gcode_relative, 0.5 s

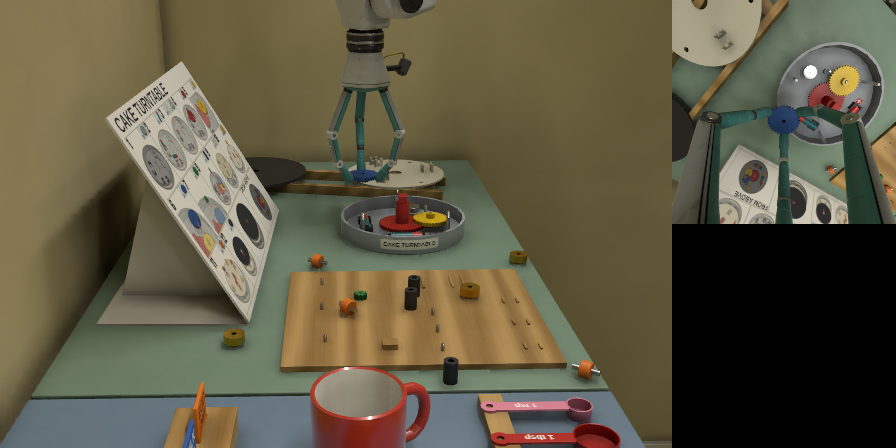R 390 -585 82, 1 -1 -100, 30 95 0, 41, tips 0 -27 198, 23 14 199, -24 14 199. Base. Camera 910 558 459, -36 -87 -35, -92 38 -1

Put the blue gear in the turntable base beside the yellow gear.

G91 G1 X-67.3 Y47.2 Z-25.6 A0.3 B0.0 C-8.2 S26.8
